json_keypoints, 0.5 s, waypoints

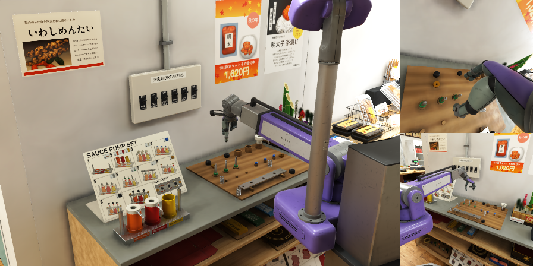R 700 124 209, 0 0 -100, 92 -40 0, 70, tips 15 5 122, 24 90 123, 6 90 123, -9 32 78, -19 32 70. Base. Camera -939 933 925, 86 -35 -36, -38 -92 0
{"arm": {"points": [700.0, 123.3, 329.0, 658.5, 141.7, 209.1, 741.1, 105.9, 208.8], "thumb": [15.3, 4.7, 122.4], "index": [23.9, 90.0, 122.7], "middle": [5.9, 89.5, 123.0], "ring": [-8.5, 31.7, 78.1], "little": [-18.6, 32.4, 70.3]}, "base": [0.0, 0.0, 0.000]}

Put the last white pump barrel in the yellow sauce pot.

{"arm": {"points": [812.3, -51.0, 327.3, 772.0, -31.3, 207.2, 853.5, -70.0, 207.4], "thumb": [15.5, 4.5, 122.3], "index": [23.9, 90.2, 122.9], "middle": [5.8, 89.3, 122.6], "ring": [-8.6, 31.6, 78.0], "little": [-18.1, 32.2, 70.2]}, "base": [0.1, -0.1, 0.000]}
